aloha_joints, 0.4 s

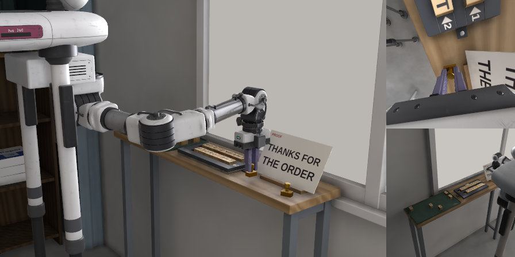R joints 88 88 -82 96 89 -98 -80, 646 -343 45, 0 0 -100, 100 -4 0, 16. Torso joints 680. Base. Camera -407 -1441 564, 58 77 -25, 80 -60 0
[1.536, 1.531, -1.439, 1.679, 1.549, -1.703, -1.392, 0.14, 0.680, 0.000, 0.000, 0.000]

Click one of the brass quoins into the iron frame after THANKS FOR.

[1.532, 1.562, -1.417, 1.671, 1.581, -1.721, -1.392, 0.00, 0.685, 0.000, 0.000, 0.000]
